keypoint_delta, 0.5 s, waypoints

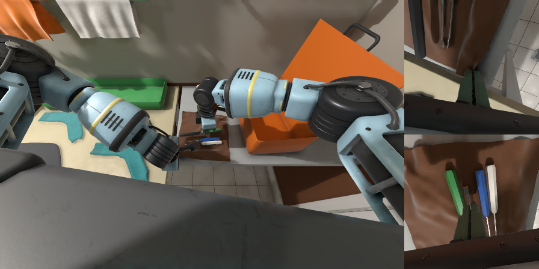R 20 484 329, 1 100 0, 13 -1 -99, 2. L -106 508 227, -1 93 36, 2 36 -93, 2. Base. Head 9 57. Camera 1307, 0 84 54, 100 0 0

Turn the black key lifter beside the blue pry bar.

R500504499501499495499499504 L500500501500499502500502494 B500500500 E500500
